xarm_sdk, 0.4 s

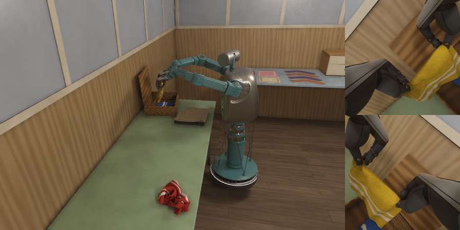R 725 -87 292, 25 6 -97, 94 22 26, 0, tips 13 36 124, 21 47 124, 6 50 125. L 711 62 293, 26 -1 -97, -96 5 -26, 0, tips 17 -35 124, 21 -49 125, 4 -48 125. Base. Camera 285 2161 1040, 14 -89 -43, -99 -14 -3
right.set_servo_cartesian([724.9, -86.6, 292.2, 164.9, 0.2, 103.3])
right.set_gripper_position(0)
right.move_thumb(12.5, 35.8, 123.8)
right.move_index(20.9, 46.9, 124.5)
right.move_middle(5.9, 50.4, 125.4)
left.set_servo_cartesian([710.9, 62.3, 292.6, -164.9, 0.2, -92.8])
left.set_gripper_position(0)
left.move_thumb(16.6, -35.3, 124.4)
left.move_index(21.4, -49.5, 125.4)
left.move_middle(3.6, -47.9, 124.8)
base.move(0.0, 0.0, 0.0)

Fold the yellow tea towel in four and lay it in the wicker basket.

right.set_servo_cartesian([725.0, -85.7, 292.2, 165.1, 0.3, 103.4])
right.move_thumb(19.7, 72.3, 104.5)
right.move_index(18.1, 23.3, 110.6)
right.move_middle(5.2, 36.8, 118.0)
left.set_servo_cartesian([710.9, 63.4, 292.5, -164.9, 0.1, -92.8])
left.move_thumb(19.8, -74.0, 104.3)
left.move_index(17.6, -22.3, 110.0)
left.move_middle(5.5, -35.4, 117.2)
base.move(-7.2, -82.2, -2.3)
